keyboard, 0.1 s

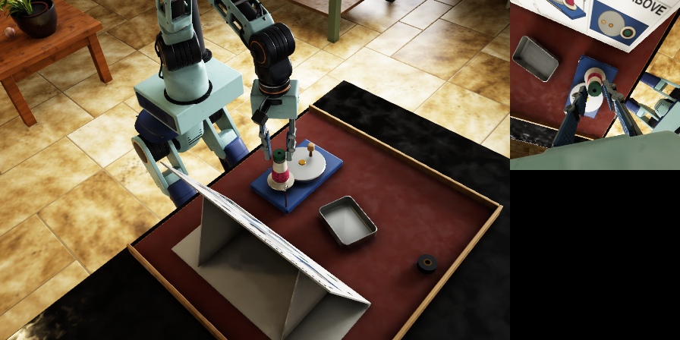R -4 777 775, 1 100 0, -99 1 14, 37. Base. Camera 1853, -6 73 68, 100 8 0

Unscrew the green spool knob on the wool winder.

> e11
